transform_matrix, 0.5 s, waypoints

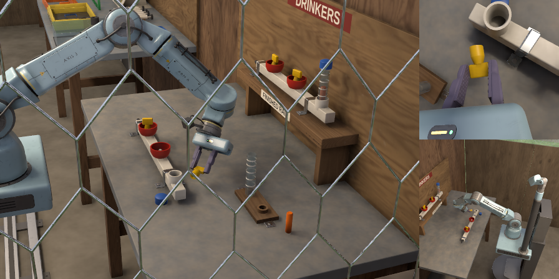R 559 -173 62, -52 -45 -72, -65 76 0, 31. Base. Camera 151 -1421 787, 30 84 -44, 94 -33 1
matrix: -0.549 -0.653 -0.521 0.559 -0.471 0.758 -0.452 -0.173 0.690 -0.003 -0.724 0.062; gripper: 0.031
base: 0.000 0.000 0.000

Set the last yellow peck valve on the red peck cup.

matrix: -0.644 -0.763 -0.061 0.523 -0.758 0.647 -0.084 -0.121 0.104 -0.008 -0.995 0.114; gripper: 0.024
